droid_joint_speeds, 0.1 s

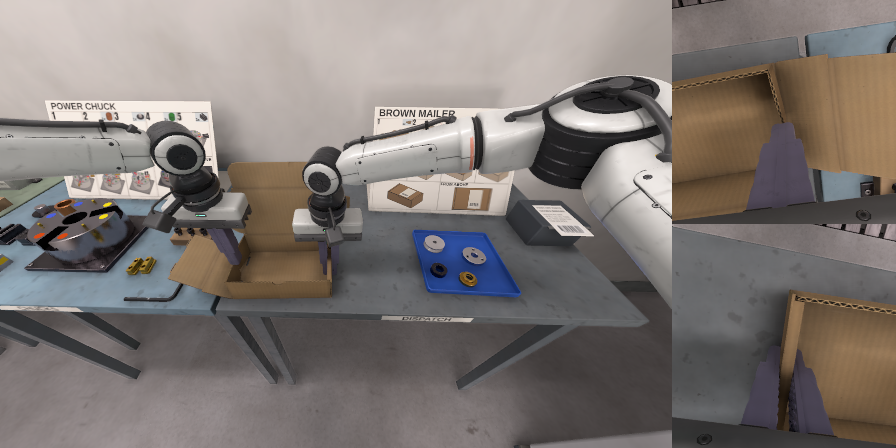R joints 103 11 -113 85 105 -71 74, 469 -23 18, 0 -1 -100, 8 100 0, 9. L joints 112 37 -118 98 104 -73 48, 485 187 62, 4 0 -100, 11 99 0, 0. Torso joints 343. Base. Head -5 43. Camera 150 -9 457, 73 -7 -68, -9 -100 0

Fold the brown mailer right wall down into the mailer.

[0.00, 0.01, 0.00, 0.00, 0.00, 0.00, 0.00, 0.83, 0.00, -0.01, 0.00, 0.00, 0.00, 0.00, 0.00, 1.00, 0.002, 0.000, 0.000, 0.00, 0.00, 0.00]
